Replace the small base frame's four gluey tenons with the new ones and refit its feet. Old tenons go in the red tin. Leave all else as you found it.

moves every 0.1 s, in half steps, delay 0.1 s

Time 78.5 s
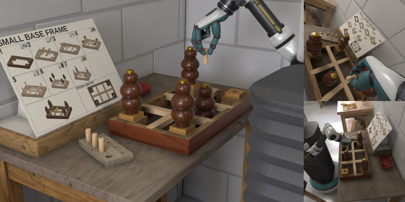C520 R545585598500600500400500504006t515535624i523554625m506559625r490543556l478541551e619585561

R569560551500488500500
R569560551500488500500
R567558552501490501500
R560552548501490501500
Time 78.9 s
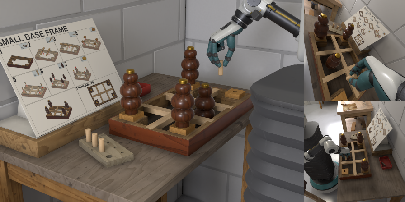C520 R560599610501600500400501496006t515535624i523554625m506559625r490543556l478541551e643576567

R554544540500490500500
R538534530500494500500
R527524521500496500500
R514512509
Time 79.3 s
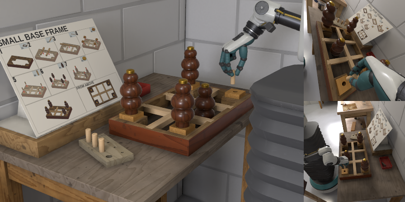C520 R571609619500600500401500489006t515535624i523554625m506559625r490543556l478541551e652570569

R504500502
hold
hold
hold
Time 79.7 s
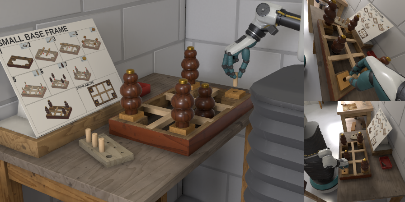C520 R573611620500600500401500488006t515535624i523554625m506559625r490543556l478541551e653569570

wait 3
Rt499514495m500490496
hold
hold
R500508494
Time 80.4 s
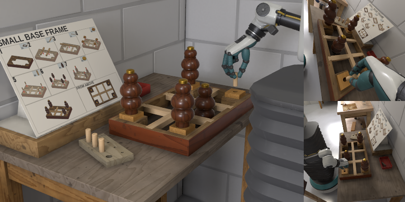C520 R573611620500600500401500488006t514535624i523554625m506559626r490543556l478541551e653569570

R503518492
R503520494
R500514497
R499508499
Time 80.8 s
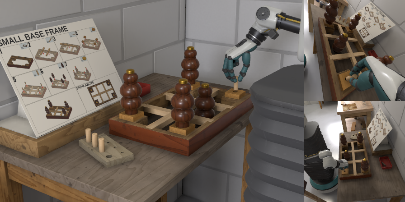C520 R574615620500600500401500488006t514535624i523554625m506559626r490543556l478541551e653570569

R500504497
R500502497t501515495i499494498m499490495
R500502497
R499502499
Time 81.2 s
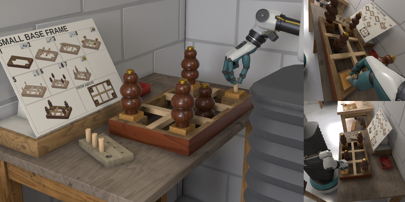C520 R574616620500600500401500488006t514535624i523554625m506559625r490543556l478541551e653571568

R500504500
R500506500
R503508500
R501510499
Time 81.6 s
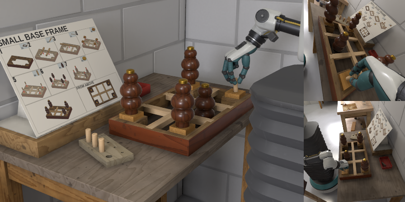C520 R574616620500600500401500488005t514536624i524553625m505559625r490543556l478541551e652572568

R500508497i499496498m501489494
R499506496
R499508499i499497499m500490496
R500508500
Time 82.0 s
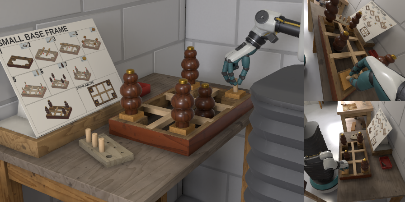C520 R574617620500600500401500488005t514536624i524552624m506559625r490543556l478541551e652572568

hold
R501510499t502513496m500488495
hold
hold
hold
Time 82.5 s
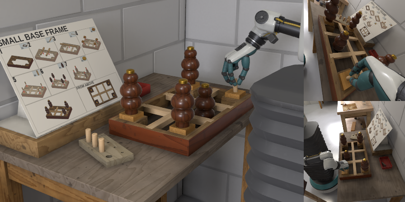C520 R573618620499600500401499488005t515536624i524552625m506560625r490543556l478541551e651572567

hold
R499498499500500500500
hold
hold
hold
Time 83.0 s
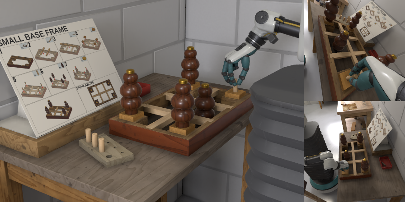C520 R573618620499600500401499488005t515536624i524552625m506559625r490543556l478541551e652572567

R499496499
hold
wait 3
Rt500506498i499498499m500495498
Rt500499500i500501500m500501500
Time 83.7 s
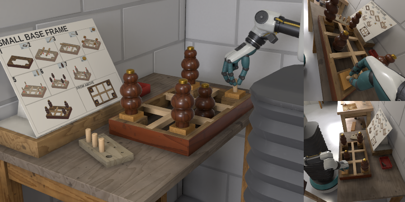C520 R573618620499600500401499488005t515536624i524552625m506559625r490543556l478541551e652572568

Rt500498500i500503500m500502500
Rt500496500i500505500m500504500
Rt500495500i501510500m500505499r500499502l500499502
R500498497i500509500r500497504l500499503
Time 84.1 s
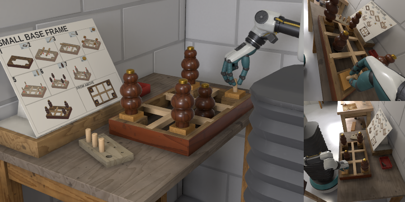C520 R573618620499600500401499488011t515533624i524556625m506562626r490543556l478541551e651572568

Rt500498500i500506501m500501500r500498506l501498506
Rm500499500r500499504l501500504
R500486497l501500502
R502470496t501501500i500498500r500500504l500499504
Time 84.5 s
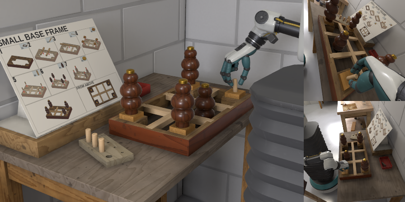C520 R573618620499600500401499488021t514529624i524564625m506565625r490540562l478540556e652572567

R502462496t501503500
R502462496t501509498i499495499m500496499r500500501l500500501
R500472497t500504500i500494500m500496500r500500501l501500501
R499484499m500496501
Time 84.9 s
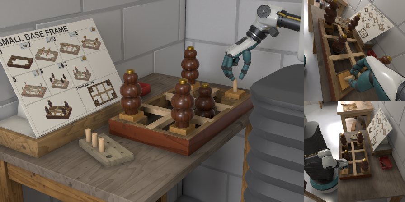C520 R574611620499600500401500488015t515533624i524562625m506564625r490540565l478539559e655568570

Rt499500501i500496500m500497501
Rt500502501i500495500m500496500
R500500497t500503501i500495500m500495500
R500502497t500504500i500495500m500495500
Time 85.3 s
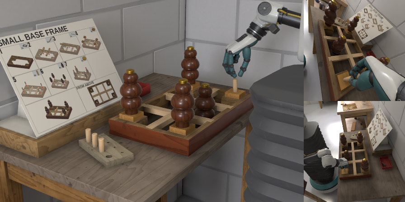C520 R574610620499600500401499488007t515535624i524556626m506559625r490540566l479539560e655567570

R500502497t500506500m500495500
R499504499t500506500m500495500
R499506499t500506498i499496499m500497499l500500499
R500508500t501513495i498493497m500494497r500500497l500500498
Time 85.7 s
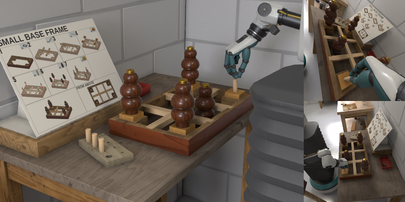C520 R574611620499600500401499488000t515541625i524551626m506552626r490540566l479539560e655568570

R501510499t502519492i497490496m499491495l501500497
R500510497t501510496i499495498m500496498r500500497
R501514499t501502499i500499499m500500501r500500497l501501497
R501518499499500499500t501505498i499495498m501499500
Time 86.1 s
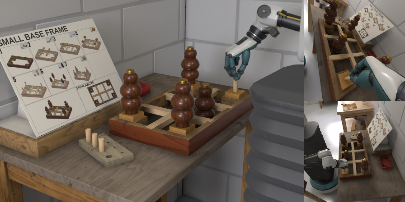C520 R574612620499600501401499488000t515543624i523550625m505549623r490540563l479539557e654569569

R501522499i499495499r500501498l500501498
R501524499t501509498m500500501
R502528496t501510497i498495498
R502534496t501511496i498495498m500499501
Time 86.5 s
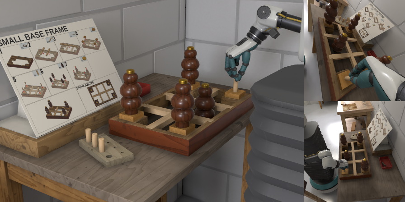C520 R574613620499600501401499488000t515541624i524549625m506548622r490541560l479540555e653570569

R501536499t501512496i498494498
Rt501513495i498495498m500499501r500501499
Rt501514495l500501499
R500532497
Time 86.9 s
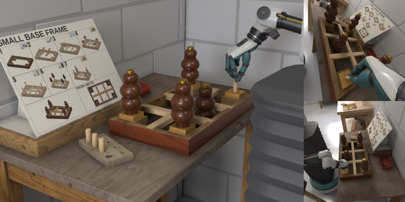C520 R574614620499600502401499488000t516542624i524549625m506545620r490541560l479540555e653570569

Rt501516494i498493496m500500501r500500498l500501499
R499532496
R499534493t501518493i498491496m500499501r500501498l500500499
R497532497t500516494i497490497l500500499
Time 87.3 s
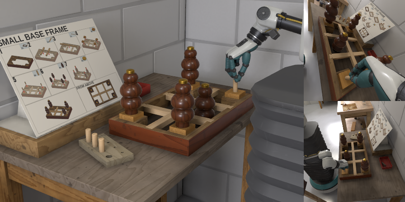C520 R574615620499600501401499488000t517543624i524550625m505542618r490542558l478541553e652571568

R500532500t499518493i496489497
R504532502t499519492i496491496l500500499
R508534503t499520491i496488495m501505506r499500499
R510534502
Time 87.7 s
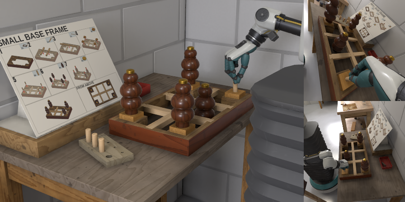C520 R573615620499600501401499488000t518543624i524551626m505538615r490543557l478541552e652572568

R506530497
R500532497
R497532497t499514494i495490496m502512510l500501499
R497534500t499517493i494487495m502511510
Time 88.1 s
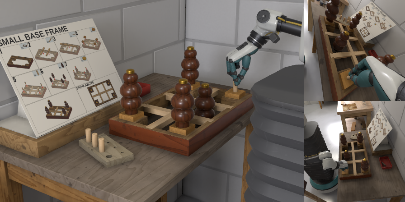C520 R574617620499600501401499488000t519546623i526551626m504533612r489543557l478541552e652572568

R497536503
R501536504
R504536504
R506536503
